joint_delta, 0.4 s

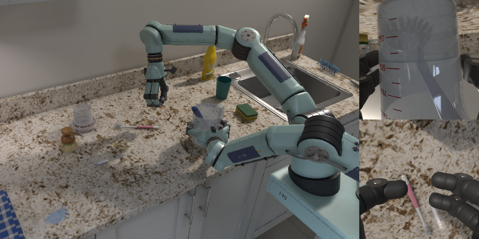R joints -82 -46 -102 67 -83 116 -108, 351 -730 125, 6 33 -94, 81 54 24, 28, tips 0 -26 159, 15 24 160, -15 24 160. L joints -55 80 7 76 78 54 116, 222 -573 76, -49 -83 -26, 86 -50 0, 104, tips 0 65 177, 15 -61 178, -15 -62 178. Torso joints 539. Camera 1007 270 897, -50 -65 -57, -82 56 8

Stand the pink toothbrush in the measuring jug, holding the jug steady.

R496480500582438368489501t500500501i500501500m500501500 L500500500500500501499485t500485500i500512500m500511500
